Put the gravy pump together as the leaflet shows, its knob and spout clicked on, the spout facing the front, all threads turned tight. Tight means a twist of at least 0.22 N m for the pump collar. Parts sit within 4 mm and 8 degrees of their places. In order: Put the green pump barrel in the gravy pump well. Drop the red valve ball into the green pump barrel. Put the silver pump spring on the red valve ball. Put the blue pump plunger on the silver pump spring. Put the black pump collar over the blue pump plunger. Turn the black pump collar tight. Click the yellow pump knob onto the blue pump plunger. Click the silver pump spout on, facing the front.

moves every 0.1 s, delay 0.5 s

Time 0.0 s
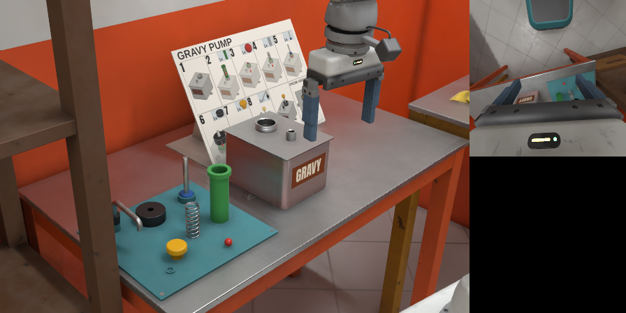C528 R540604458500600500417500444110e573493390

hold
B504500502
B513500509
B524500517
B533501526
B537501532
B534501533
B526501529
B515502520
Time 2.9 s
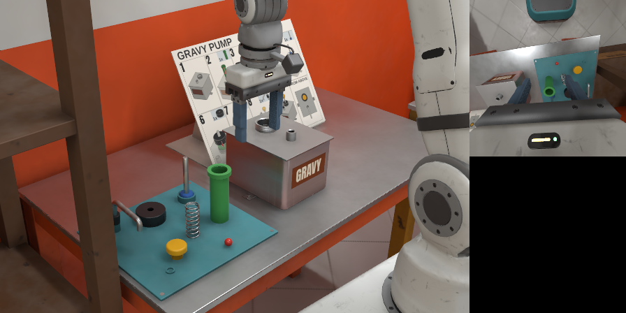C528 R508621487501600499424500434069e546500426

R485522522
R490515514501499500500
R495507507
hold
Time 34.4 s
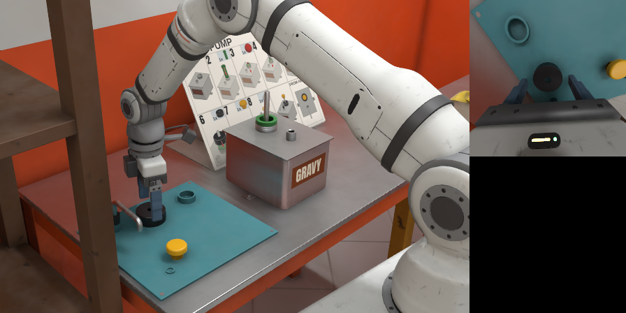C528 R455673507500600500540500409082e504552459

hold
R500500500500500500471
hold
hold
hold
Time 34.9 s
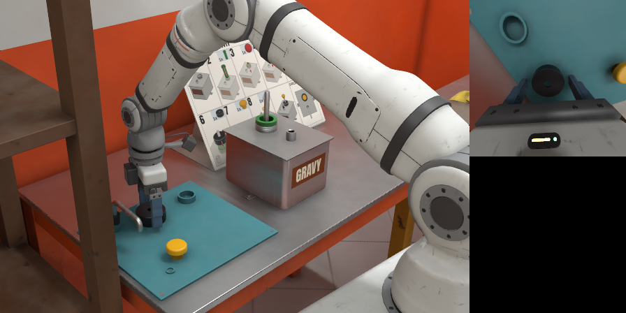C528 R455677507500600500540500409082e503555460

hold
hold
R500498500
R501491500
R502482501500499500500
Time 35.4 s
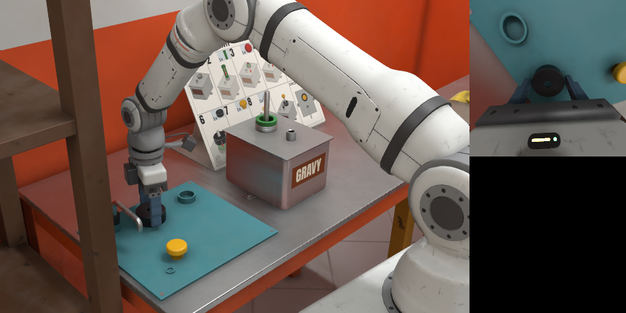C528 R455677507500600500540500409065e503555460

R507471504500494500500
R512463508500489500500
R519460513500485500500
R524460516500482499500
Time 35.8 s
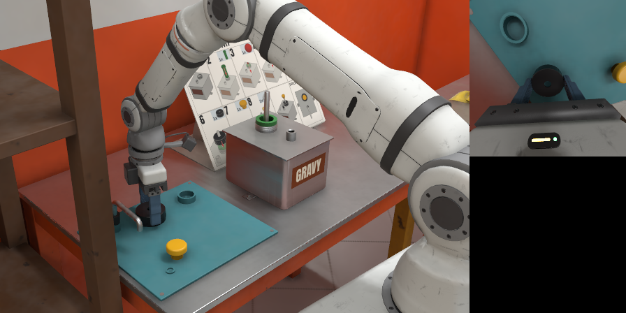C528 R455677507500600500540500409061e503555460

R527463518500482499500
R529465520500482500500
R530467521500482500500
R531468521500481500500
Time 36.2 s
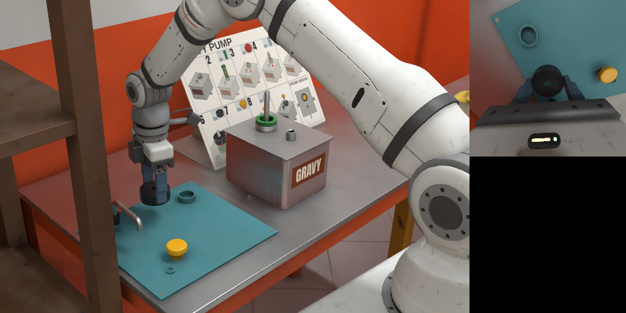C528 R457665509500600500548500412061e507547458

R532470522500481500500
R533471522500482499500
R534473523500482499500
R535474523500482500500
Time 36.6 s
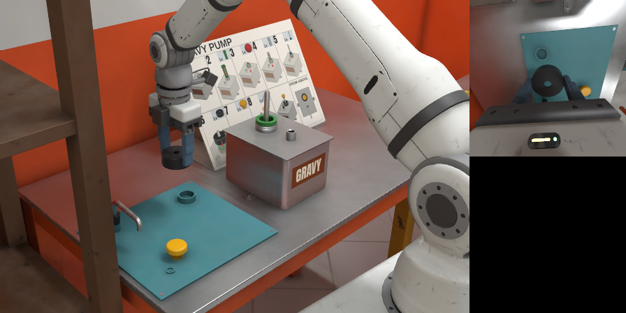C528 R469649518500600500570500429061e516537459

R535475524500482500500
R536476525501481500500
R536479525501481500500
R537481525500482500500
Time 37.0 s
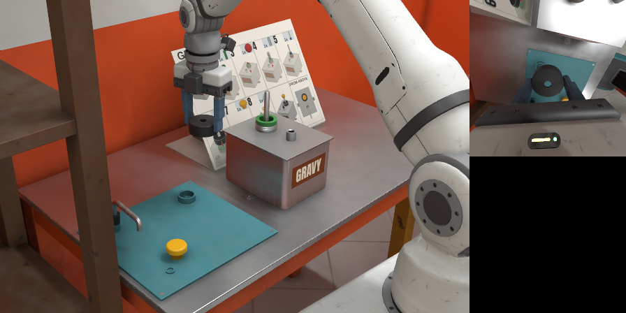C528 R484634529500600500589500454061e526531460

R537486525500483499500
R535493523500484499500
R525502516500490500500
R514508510
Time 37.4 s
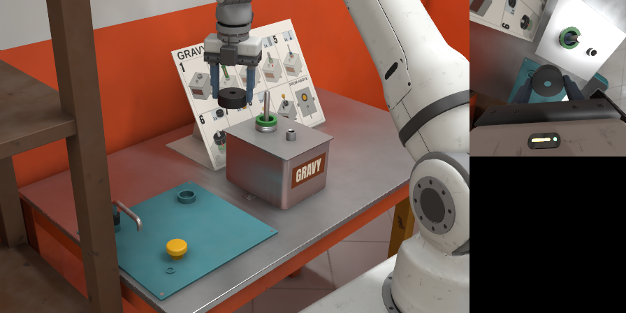C528 R497625539500600500597500477061e535529463

R505507504
hold
hold
hold
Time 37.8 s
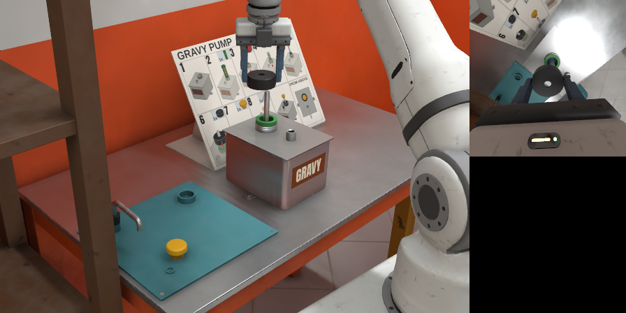C528 R512619550500600500600500503061e542531468

hold
R500508499
R500515499
R500517499
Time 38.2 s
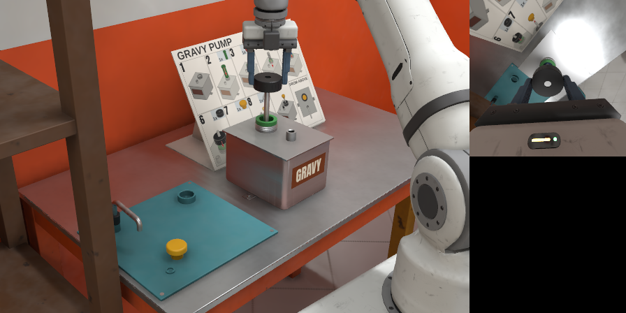C528 R516621553500600500600500506061e544533470

R500514499
R500513499
R500514500
R500520500
R500526500
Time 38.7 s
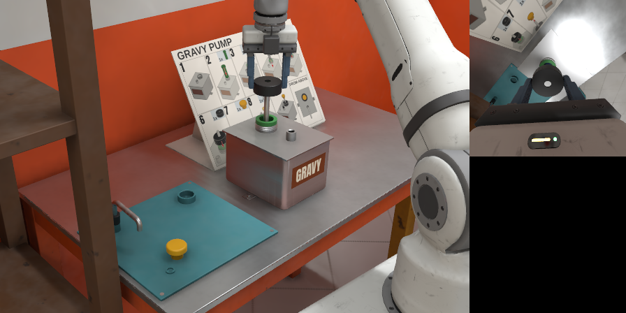C528 R516623553500600500600500506061e543534470

R500525500
R501519500
R501513499
R500508499
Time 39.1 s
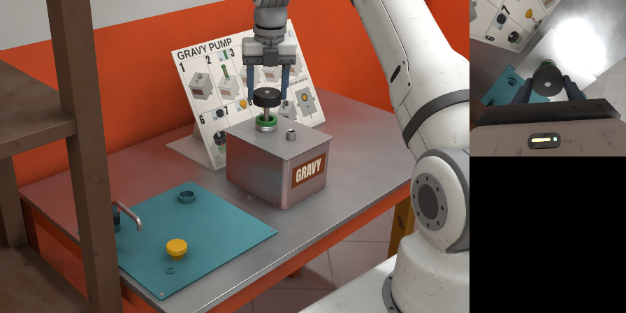C528 R516631553500600500600500506061e543536472

R500503500
hold
hold
R500502500501523500500
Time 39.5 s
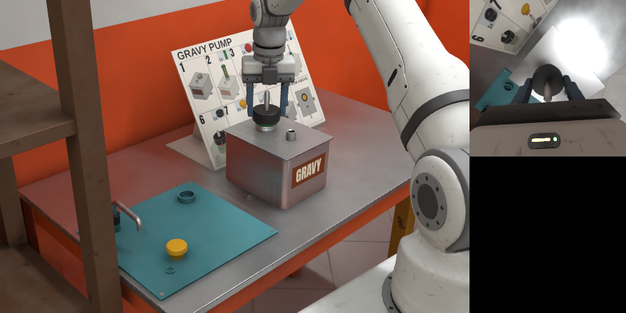C528 R516641553500600500600500506061e542541474

R500502500501546500500
R499503500500554500500
R499503500500555500500
R500502501500556500500
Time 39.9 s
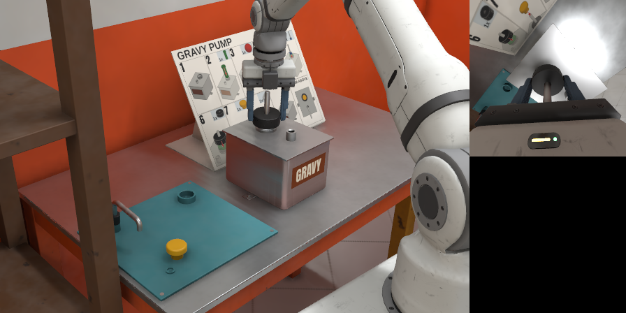C528 R516643553500600500600500506061e542541475

R501501499500556501500
R501501499500556501500
R501501499500556501500
R501501498501556501500
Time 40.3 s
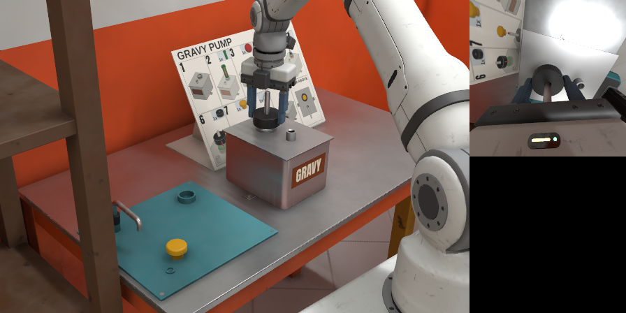C528 R516643553500600500589500454061e542541475

R502501498501556501500
R502501498500556500500
R502501498500556500500
R501501497500556500500
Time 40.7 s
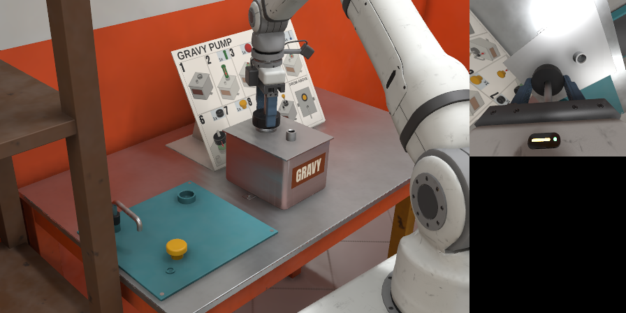C528 R515643553500600500516500401061e542542475

R501501497500556500500
R501501497499556500500
R501501496499556501500
R500501496499555501500
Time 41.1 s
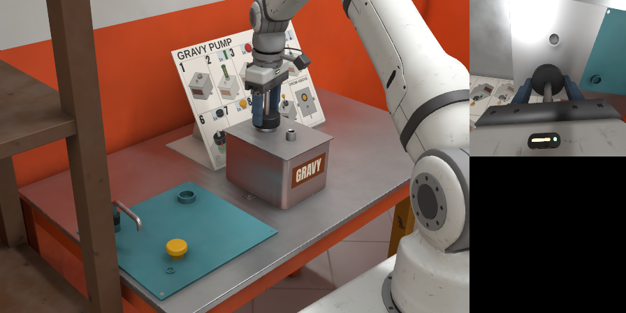C528 R515643554500600500438500422061e542542475

R500501496499555501500
R500501496499556501500
R499501497499556502500
R499501497500556502500
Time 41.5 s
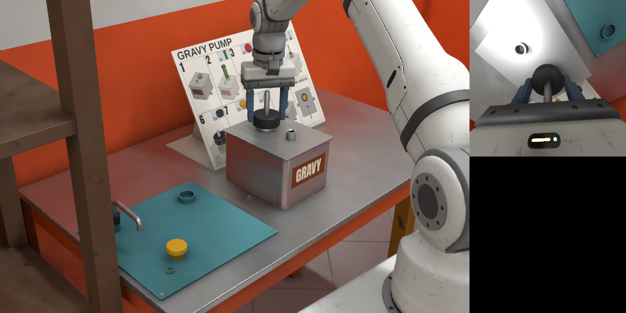C528 R516643554500600501400500494061e542542475

R499501497500556502500
R499501497501556501500
R499501498501556501500
R499501498501555501500
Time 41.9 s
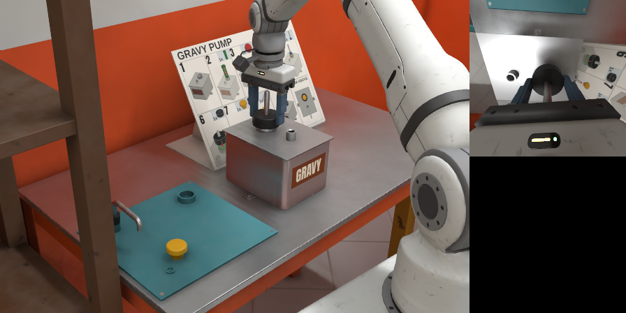C528 R516643554501600501428501569061e542542475

R499501498501555501500
R499501498501556501500
R499501499500552500500
R499501499500533500500
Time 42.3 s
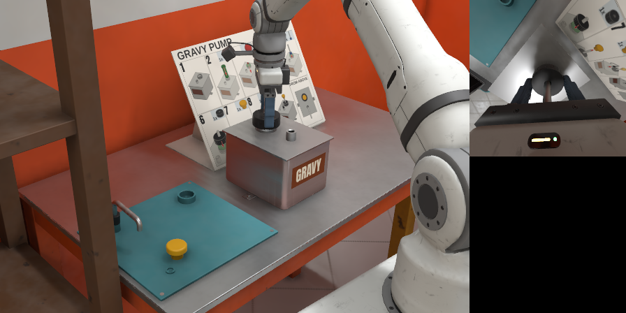C528 R516643553501600500503500600061e542542475

hold
hold
hold
R500500500
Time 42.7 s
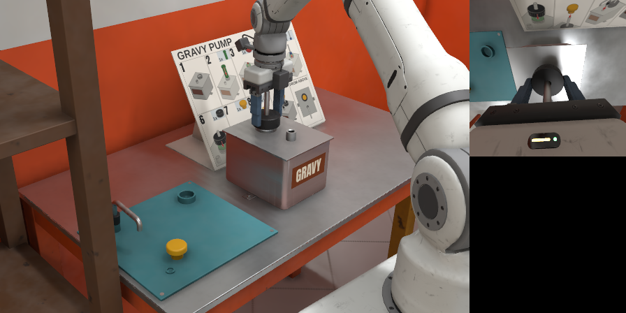C528 R516643553500600500575500566061e542542475

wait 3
R500500500500500500510
R500500500500500500508
hold
hold
R500499500500492500500
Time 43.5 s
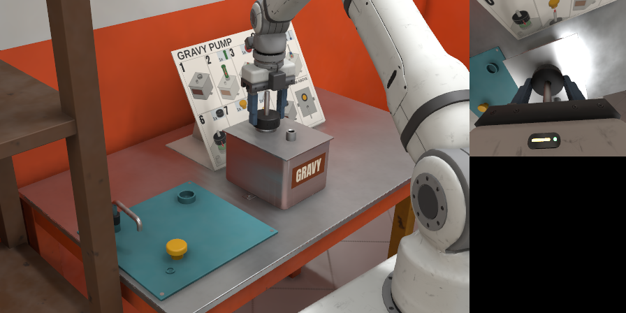C528 R516643553500600500586500550061e542542475

R500500499500473500500
R500500499500456500500
R500500500500449500500
R500499500500448500500
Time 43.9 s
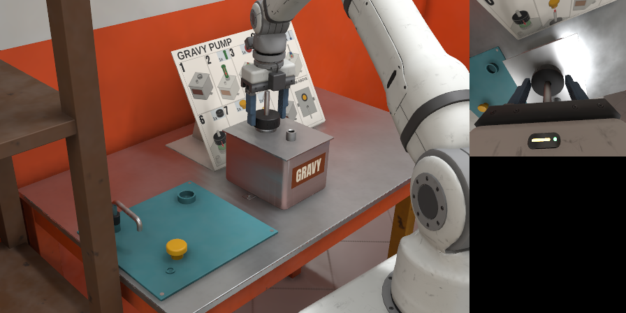C528 R516644553500600500586500550069e542542475

R500500500500448499500
R500499500501448499500
R499499500500449500500
R500499499500449500500
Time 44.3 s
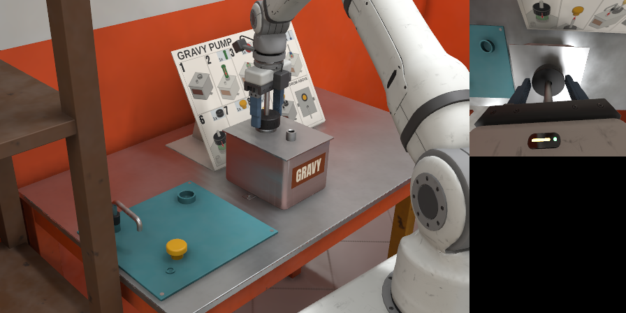C528 R516644553500600500555500584069e542542475

R501500500500448500500
R500500500500448500500
R500500500500448500500
R500500500500448499500
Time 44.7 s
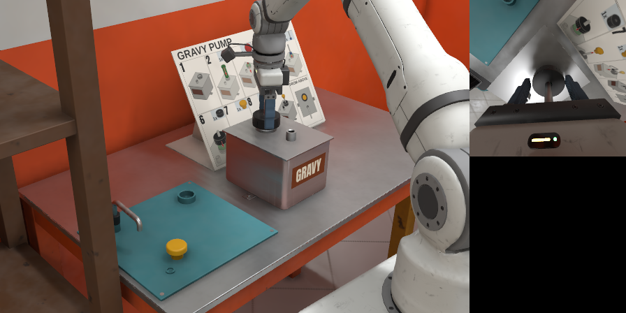C528 R516643553500600501479500598069e542542475

R500500500500449499500
R500500499500449500500
R500500500500448500500
R500499500500448500500
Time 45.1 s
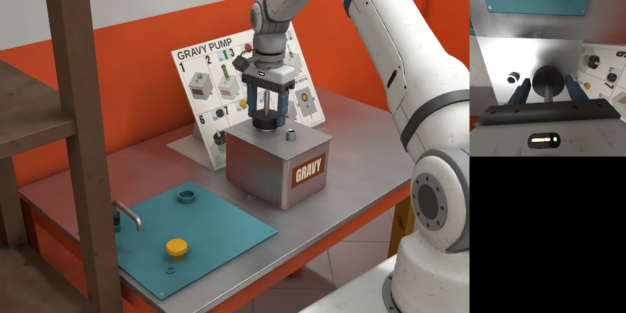C528 R516643553500600500417500555069e542542475

R500499500500448499500
R500500500500448499500
R500500500500448500500
R500500500500449500500
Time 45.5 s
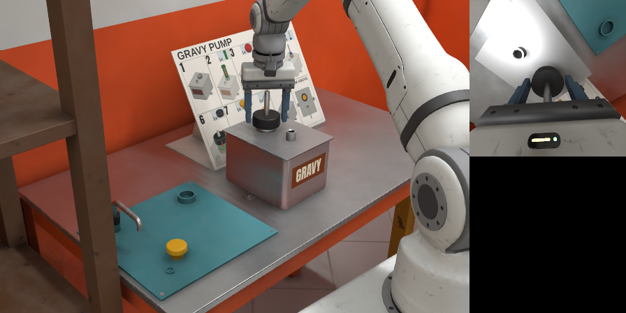C528 R516644553500600500402500481069e542542475

R501499500500449500500
R500499499500448500500
R500500500501448500500
R500500500501448500500
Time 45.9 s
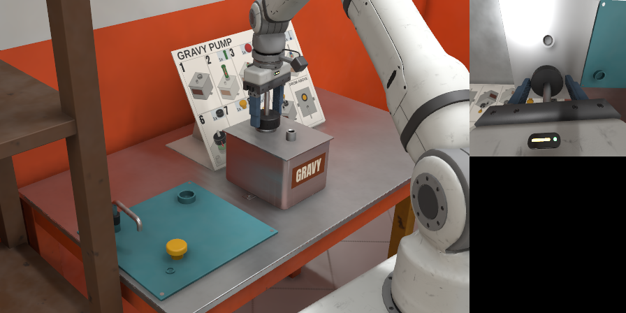C528 R516643553500600500444500417069e542542475

R500500500500448499500
R500500500500449499500
R500500500500449500500
R501499499500448500500
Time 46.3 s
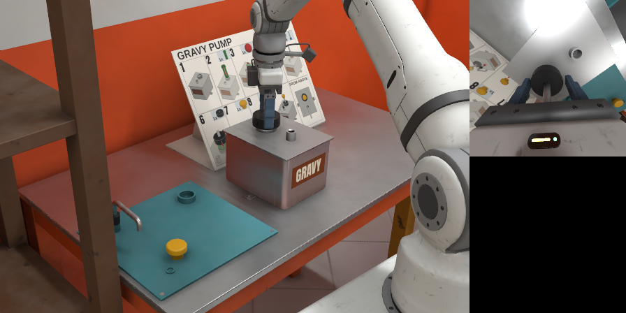C528 R516643553500600500509500400069e542542475

R501499499500448500500
R500500500500456500500
R500500500500476500500
R500500500
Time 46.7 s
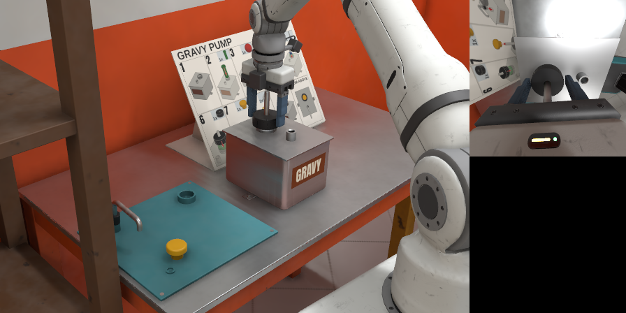C528 R516644553500600500582500443069e542542475

hold
hold
R500500500500500500484
hold
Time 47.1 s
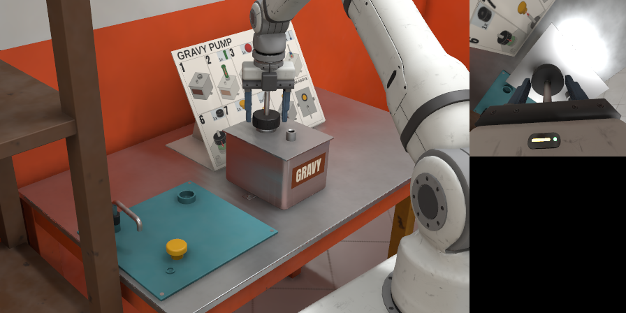C528 R516643553500600500600500508069e542542475

hold
hold
hold
R500499500500501500491
R500499500500509500500
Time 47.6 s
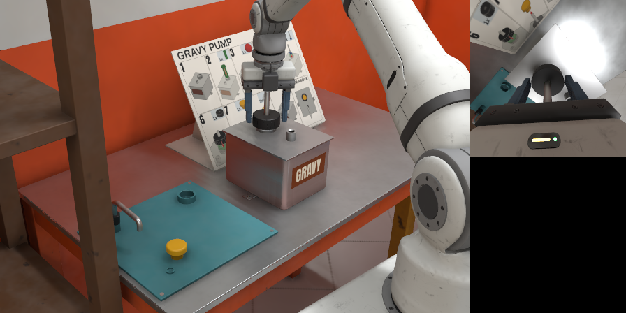C528 R516644553500600500600500510066e542542475

R499500500500528500500
R499500500500544500500
R499500500500551500500
R499500500500552500500
R500500500500552500500
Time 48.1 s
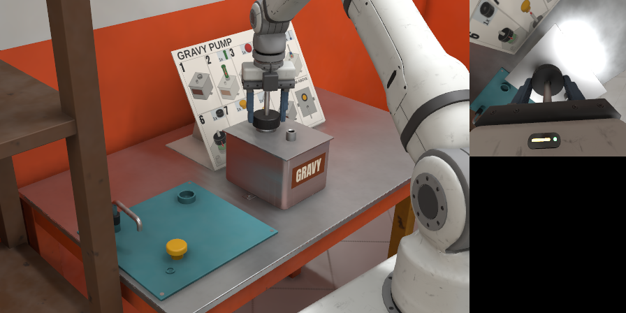C528 R516644553500600500600500509061e542542475

R500500500500552501500
R500500500500552501500
R500500500500552500500
R500500500500551500500
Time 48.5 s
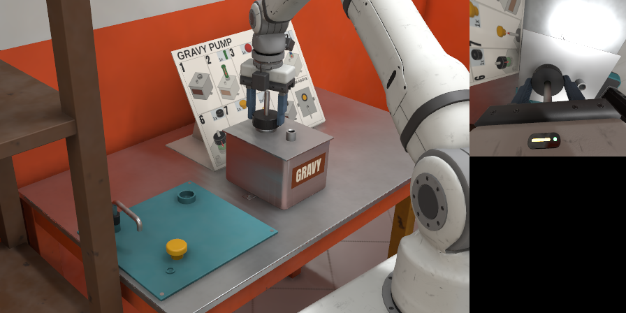C528 R515644553500600500584500446061e542542475

R500500500500551501500
R500500500500552501500
R501500499500552500500
R501500499500552500500
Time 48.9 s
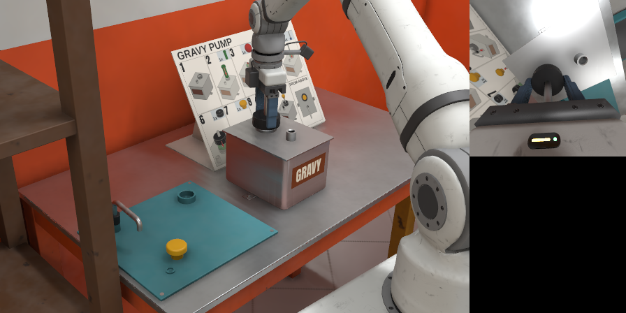C528 R515644553500600500521500402061e542542475

R501500499500552500500
R500500499500552500500
R500500499500552501500
R500500499500552501500
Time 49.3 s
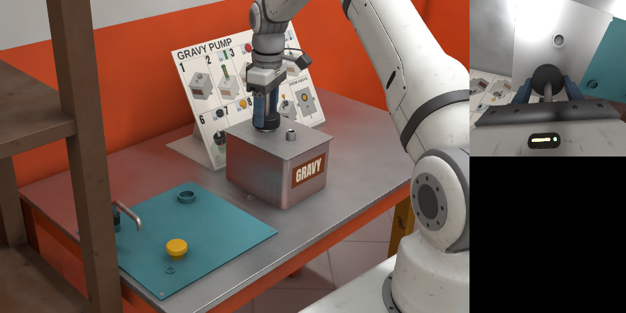C528 R515644554500600500447500416061e542543475

R500500498500552500500
R500500498500552501500
R500500498500552501500
R500500498500551501500
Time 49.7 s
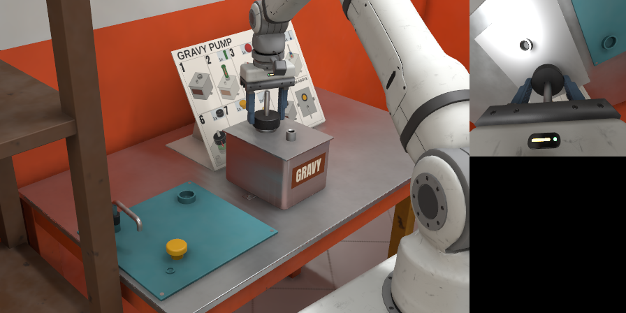C528 R516644554500600500402500478061e542543476

R499500498501551501500
R499500498501552501500
R499500498501552501500
R499500498501552501500
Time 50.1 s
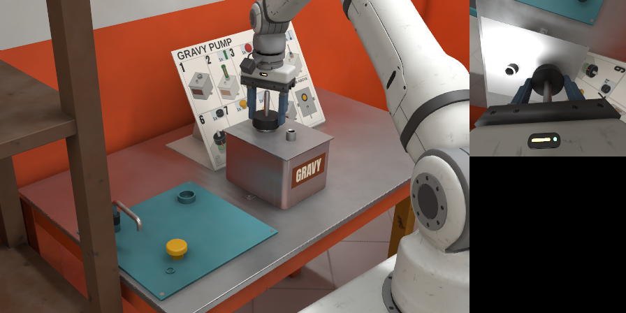C528 R516644554500600500415501553061e542543476

R499500499501552501500
R499500499501552501500
R499500499501552500500
R499500499500552500500
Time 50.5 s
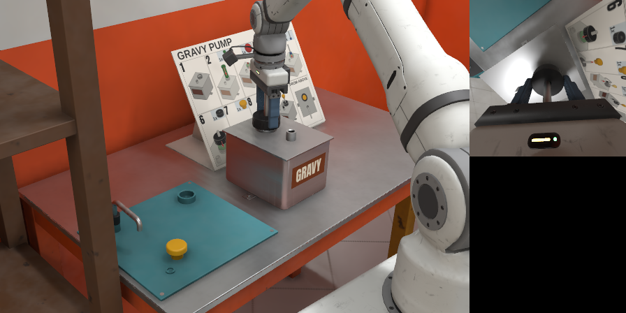C528 R516644554501600500468501595061e542543475

R499500499501543500500
R499499499501523500500
R499499500500507500500
R499499500500501500500
